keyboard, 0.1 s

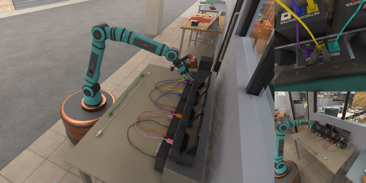R 398 612 989, 67 67 -31, 41 0 91, 15. Camera 783, 1 60 80, 100 -1 0

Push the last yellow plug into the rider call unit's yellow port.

> z12
